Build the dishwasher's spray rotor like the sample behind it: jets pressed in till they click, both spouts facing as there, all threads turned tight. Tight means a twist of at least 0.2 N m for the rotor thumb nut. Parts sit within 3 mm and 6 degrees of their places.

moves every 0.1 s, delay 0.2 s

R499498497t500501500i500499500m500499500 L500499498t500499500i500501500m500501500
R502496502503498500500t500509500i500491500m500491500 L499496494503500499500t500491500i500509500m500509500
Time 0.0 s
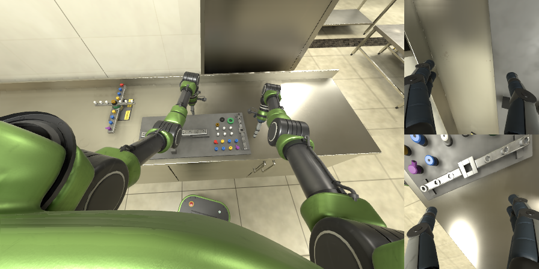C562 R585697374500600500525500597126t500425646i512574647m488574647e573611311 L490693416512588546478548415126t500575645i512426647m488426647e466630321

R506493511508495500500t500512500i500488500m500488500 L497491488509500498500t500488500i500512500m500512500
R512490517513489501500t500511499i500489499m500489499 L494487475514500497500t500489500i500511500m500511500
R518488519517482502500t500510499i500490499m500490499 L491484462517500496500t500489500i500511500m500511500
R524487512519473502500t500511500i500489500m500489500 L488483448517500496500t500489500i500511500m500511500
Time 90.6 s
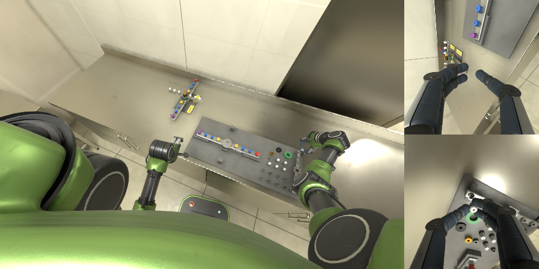C562 R658713341500600493515493401003t500489645i512509646m488510647e598637271 L469682337519564574484577438013t500516645i512486646m488486646e440647224

hold
R499498500
hold
hold
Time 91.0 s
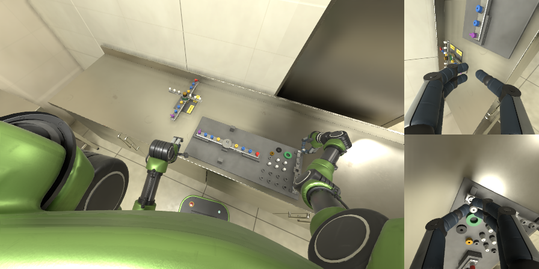C562 R660713341501600492514492401003t500489645i512509646m488510647e599636271 L470682336519564574484577438013t500516645i512486646m488486646e440647224

hold
R499503499500500501500
R498508499500500502500
R498511500
R498511500
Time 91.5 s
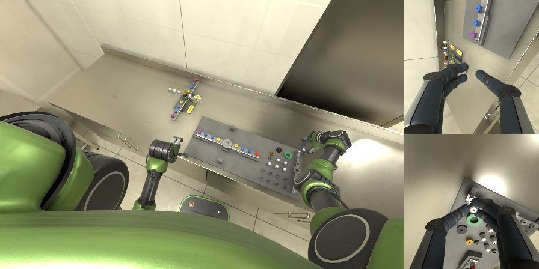C562 R660714341501600492514492401003t500489645i512509646m488510647e599636272 L470682337519564574484577438013t500516645i512486646m488486646e440647224

R498509500
R499508499
R499507499
R499506499t500505498i500497499m500493498
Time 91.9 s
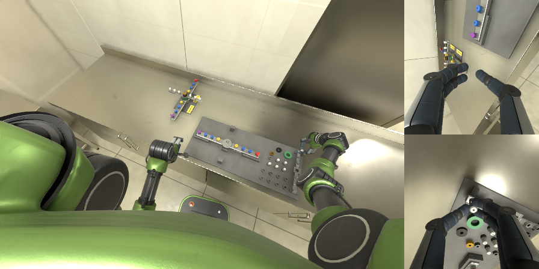C562 R659718341499600492514492401003t500489645i512509646m488510647e601634273 L469682337519564574484577438013t500516645i512486646m488486646e440647224

R499505499t500502500i500499500m500498500
R499505499t500499500i500501500m500501500
Rt500497500i500502500m500502500
Rt500496500i500503500m500503500
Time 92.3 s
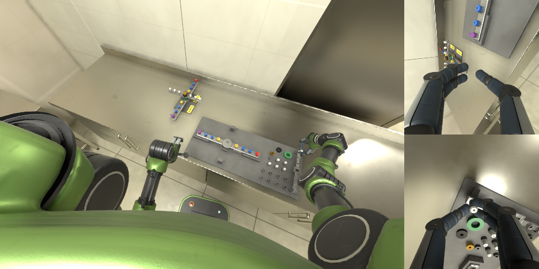C562 R660719342499600493514493401004t500489645i512509646m488511647e603633274 L470682337519564574484577438013t500516645i512486646m488486646e441647224

R499499499t500495500i500504500m500504500
R499497499i500506500m500505499
R498491499m500505499
R498486498t500498501m500502500
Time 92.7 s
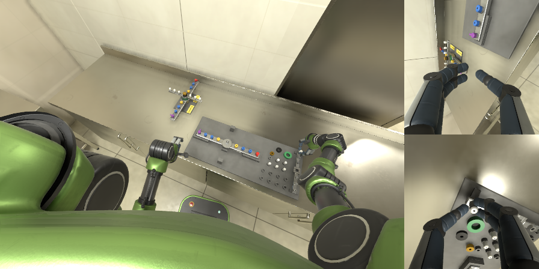C562 R659720341499600492514492401010t500486645i512512646m488514647e602633274 L469682337519564574484576438013t500516645i512486646m488486646e440647224

R499483497
R500484494m500499500
R501488489i500500501
R500494485
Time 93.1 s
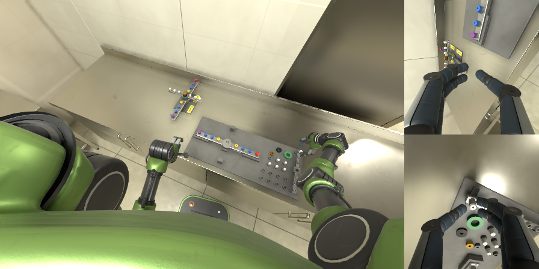C562 R659717341499600492514493401018t500482646i512517646m488518647e601634273 L470682336519564574484577438013t500516645i512486646m488486646e440647224

R500499486
R500502490
R500507495
R499511498
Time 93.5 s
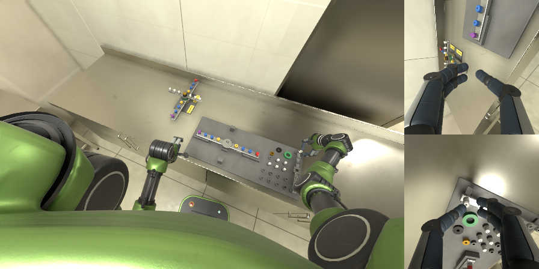C562 R660714337499600493514493401018t500482646i512517647m488517647e599637269 L470682337519564574484577438013t500516645i512486646m488486646e440647224

R499513499
R498515498
R499515497
R499513496t500496502
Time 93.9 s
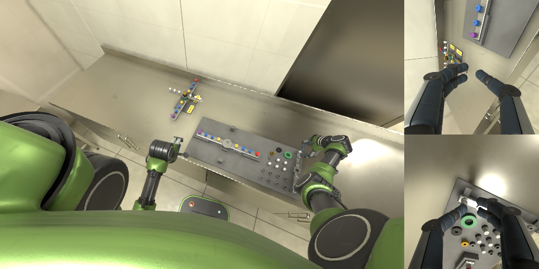C562 R661716337499600493514493401016t500484645i512517647m488517647e600637270 L470682337519564574484577438013t500516645i512486646m488486646e441647224

R499506496t500494503
R499498497498500501500t500493504
R499493502t500492504
R498491507t500493503
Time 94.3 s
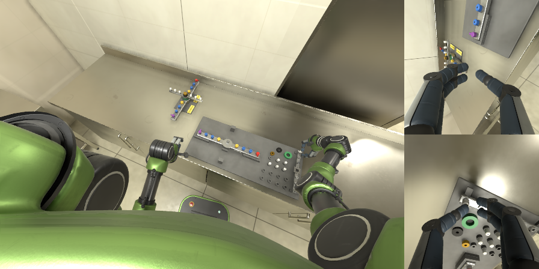C562 R661716338500600494514494401014t500486643i512517647m488517647e601636270 L470682337519564574484577438013t500516645i512486646m488486646e442647224

R498492508
R497494505t500500499
Rt500503499
Rt500503499
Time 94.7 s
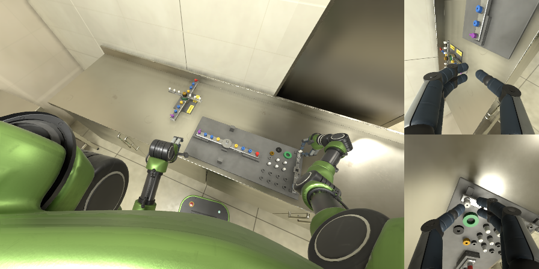C562 R660714339498600493514493401022t500478647i512517647m488517647e599636271 L469682337519564574484576438013t500516645i512486646m488486646e440647224

Rt500502499
hold
hold
R491495497
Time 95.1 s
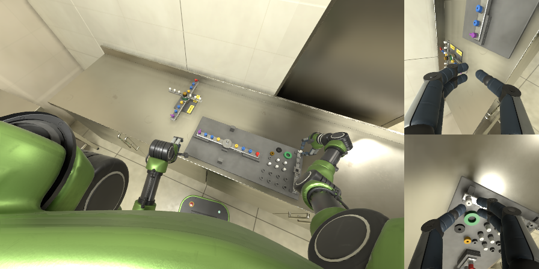C562 R660714339499600492514493401019t500481646i512517647m488517647e600636271 L470682337519564574484577438013t500516645i512486646m488486646e440647224

R479492494500502500500
R461496488500503499500
R447502484500505499500
R437508481500505499500
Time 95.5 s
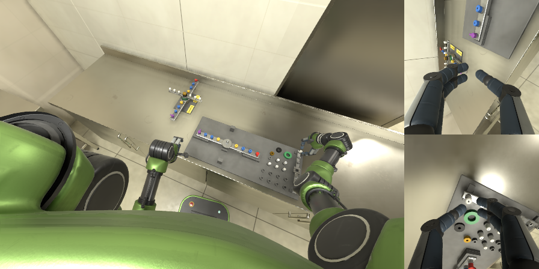C562 R657713339499600492514493401018t500482645i512517647m488517647e597638269 L469682336519564574484576438013t500516645i512486646m488486646e440647223

R433511480500506499500
R437511481500506499500
R445511484500505499500
R459511488
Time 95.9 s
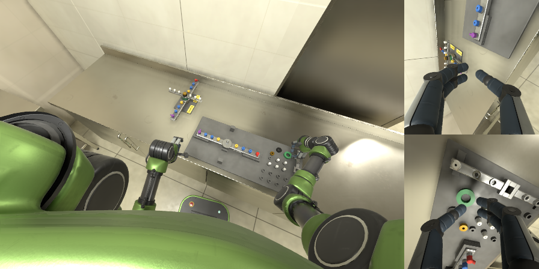C562 R639714334500600493508493401018t500482645i512517647m488517647e581648259 L470682337519564574484577438013t500516645i512486646m488486646e440647224

R472512492500502500500
R485509495
hold
hold
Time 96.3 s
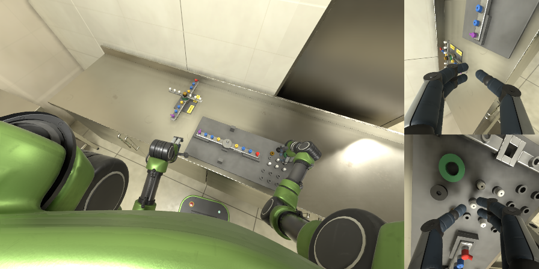C562 R624718329501600493504493400018t500482645i512517647m488517647e570653250 L470682337519564574484577438013t500516645i512486646m488486646e441647224

hold
hold
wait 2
R500504499
R500509499500501499500
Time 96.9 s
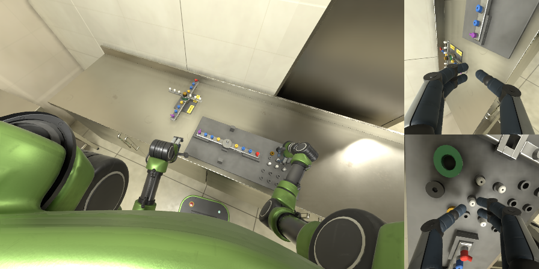C562 R622720329500600493503493400018t500482645i512517647m488517647e569653249 L470682337519564574484577438013t500516645i512486646m488486646e441647224

R500512499
R499512499t500504500i500495500m500496500
R499510499t500505500i500494500m500495500
R499507499500500500500i500494500m500495500
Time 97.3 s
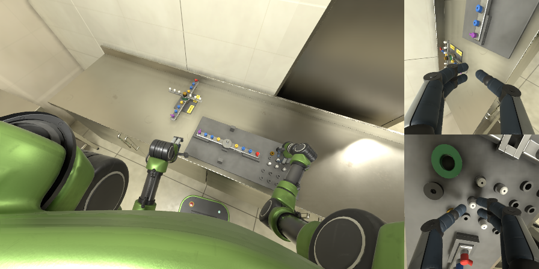C562 R623722329500600492502492400018t500482645i512517647m488517647e569653249 L470682337519564574484577438013t500516645i512486646m488486646e441647224

Rt500505500i500494500m500495500
Rt500505500i500494500m500495500
Rt500499500i500499499m500495500
R500499499t500503499i500497498m500498499
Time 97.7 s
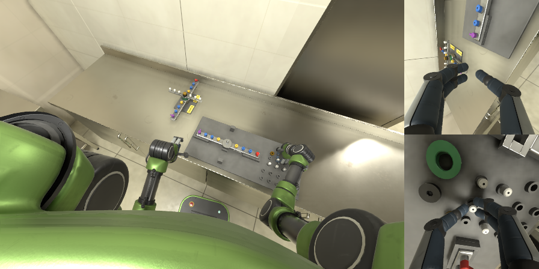C562 R622725329501600492502492400008t500487645i512511647m488512647e569653249 L470682337519564574484577438013t500516645i512486646m488486646e441647224

R500492499t500506497i500494497m500496497
R501485499t500508496m500496497
R506479500500499500500t500506497i500495498m500496498
R513478500500498500500t500505498
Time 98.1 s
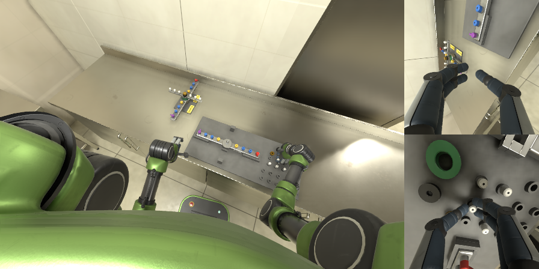C562 R622725329501600492502492400005t500487646i512509647m488510647e570653249 L470682337519564574484577438013t500516645i512486646m488486646e441647224

R528481502500496500500
R541485503500494500500
R552488504500492500500
R556489505500492500500
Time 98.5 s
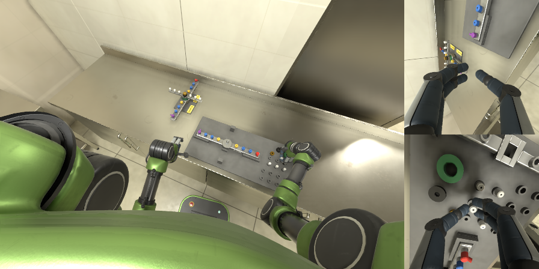C562 R625719329501600492504492400005t500488645i512509647m488511646e571652250 L470682337519564574484577438013t500516645i512486646m488486646e441647224

R554489504500492500500t500506498m500495498
R547491504500493500500i500494498
R537493502500494500500
R527496502
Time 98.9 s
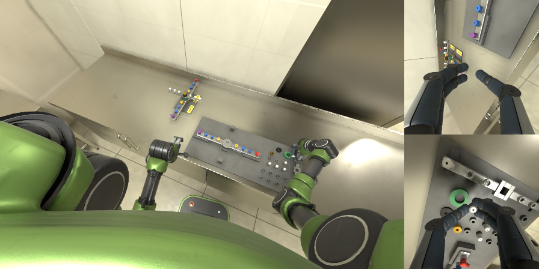C562 R644715331501600492513492401005t500488645i512509647m488511646e583648259 L470682337519564574484576438013t500516645i512486646m488486646e440647224

R516498500500498499500
hold
R501499499t500507497m500494498
hold
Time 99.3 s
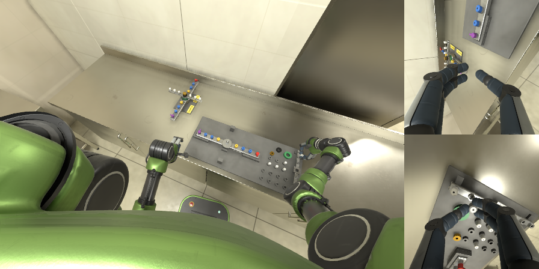C562 R655713332501600492518492402004t500488645i512509647m488511646e592643263 L469682337519564574484577438013t500516645i512486646m488486646e440647224

hold
Ri500493497
hold
hold
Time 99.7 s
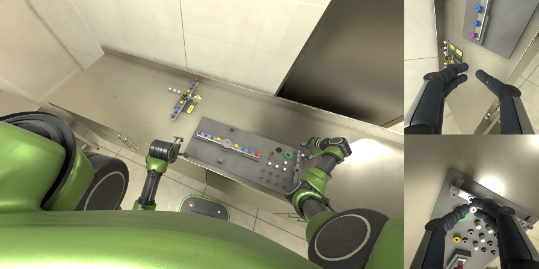C562 R655713332502600492519492402004t500488645i512509647m488510646e592643263 L470682337519564574484577438013t500516645i512486646m488486646e440647224

R499504500
R499508500500500499500
R499511500500500498500
R499510500
